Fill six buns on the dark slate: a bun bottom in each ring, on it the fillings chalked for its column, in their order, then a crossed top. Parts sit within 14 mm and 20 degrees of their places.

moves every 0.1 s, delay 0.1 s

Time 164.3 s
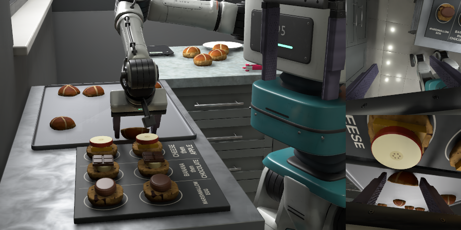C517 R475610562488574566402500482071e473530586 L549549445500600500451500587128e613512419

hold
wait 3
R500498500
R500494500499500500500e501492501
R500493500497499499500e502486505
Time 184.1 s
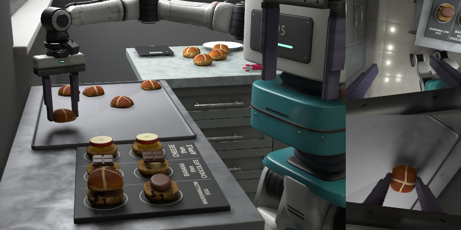C517 R425605583500600500414500449059e481535632 L549549445500600500451500587128e613512419

R507493485500502500500
R503497493
hold
R500500500
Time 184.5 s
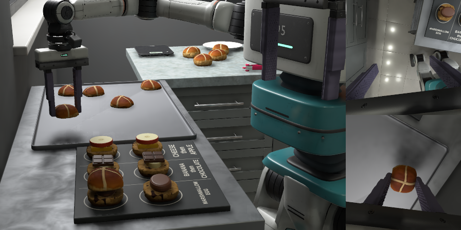C517 R428601576500600500412500452059e481533630 L549549445500600500451500587128e613512419

hold
R503499494500501500500
R508496483500502500500
R514494470500504500500
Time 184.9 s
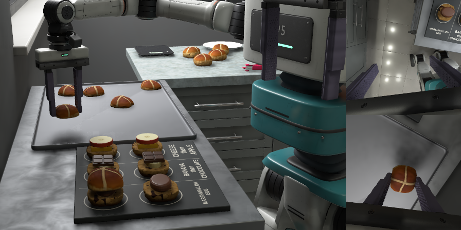C517 R429600574500600500412500453059e480533629 L549549445500600500451500587128e613512419

R519494459500505500500
R522495452500506500500e491492474
R523496449500506500500e491491470
R524495450500506500500e492493469
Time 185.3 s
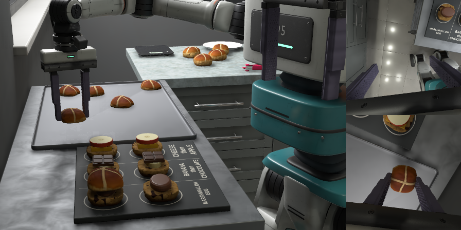C517 R437598556499600500408500460059e477531621 L549549445500600500451500587128e613512419

R524496450500506499500e493494466
R523496450499506499500
R523496450499506500500
R524496450500507500500
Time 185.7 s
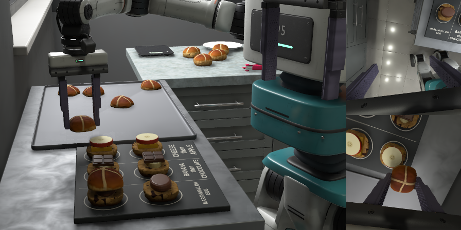C517 R449596531500600500405500469059e474528602 L549549445500600500451500587128e613512419

R524497450500507500500e500495456
R523499450499506500500e503495457
R523501450499506500500e506497458
R520506457499505500500
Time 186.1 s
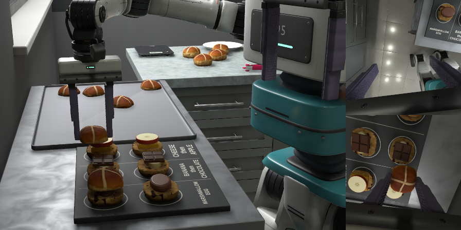C517 R457595512500600500402500478059e474526588 L549549445500600500451500587128e613512419

R514512469500504500500
R508514482
R503512493
R500507499
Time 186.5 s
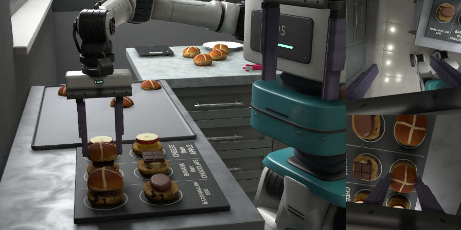C517 R463600500500600501401500483059e476529574 L549549445500600500451500587128e613512419

R500503500499500500500
hold
hold
R500500500500500500525
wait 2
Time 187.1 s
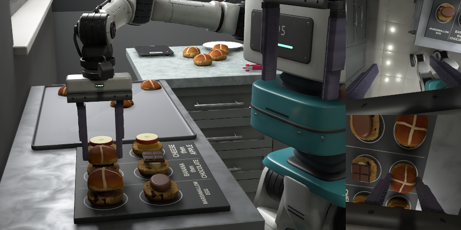C517 R463601500500600500401500483059e476529574 L549549445500600500451500587128e613512419

hold
hold
hold
R500499500
R500491500
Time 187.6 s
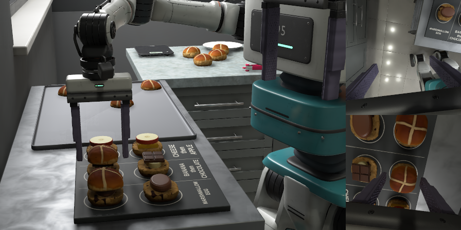C517 R463601500500600500401500483084e476529574 L549549445500600500451500587128e613512419

R500482502
R500475511500501500500
R499472523500502500500
R498480538500504500500e496485538
